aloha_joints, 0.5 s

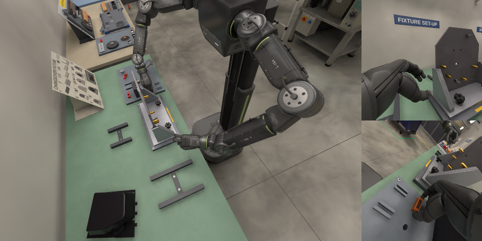R joints 84 40 -134 82 -26 29 81, 469 -181 910, 0 0 -100, 1 100 0, 19, tips 13 17 104, 13 61 105, 5 37 60, -8 34 54, -18 33 49. L joints 61 83 -110 101 53 35 55, 446 314 1035, 30 -73 -62, -89 2 -46, 30, tips 12 -18 104, 20 -61 106, 5 -61 106, -8 -34 56, -18 -33 50. Torso joints 890. Base. Camera 522 691 1701, -14 -56 -82, -92 38 -11
[1.072, 1.449, -1.924, 1.762, 0.929, 0.617, 0.955, 0.38, 0.012, -0.018, 0.104, 0.020, -0.061, 0.106, 0.005, -0.061, 0.106, -0.008, -0.034, 0.056, -0.018, -0.033, 0.050, 1.463, 0.698, -2.333, 1.430, -0.449, 0.513, 1.407, 0.23, 0.013, 0.017, 0.104, 0.013, 0.061, 0.105, 0.005, 0.037, 0.060, -0.008, 0.034, 0.054, -0.018, 0.033, 0.049, 0.890, 0.000, 0.000, 0.000]

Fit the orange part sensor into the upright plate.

[1.071, 1.448, -1.925, 1.762, 0.930, 0.618, 0.953, 0.38, 0.012, -0.017, 0.104, 0.020, -0.061, 0.106, 0.005, -0.061, 0.106, -0.008, -0.034, 0.055, -0.017, -0.033, 0.050, 1.497, 0.727, -2.324, 1.474, -0.507, 0.522, 1.468, 0.04, 0.015, 0.042, 0.097, 0.016, 0.038, 0.098, 0.005, 0.037, 0.055, -0.008, 0.034, 0.051, -0.017, 0.033, 0.045, 0.890, 0.000, 0.000, 0.000]
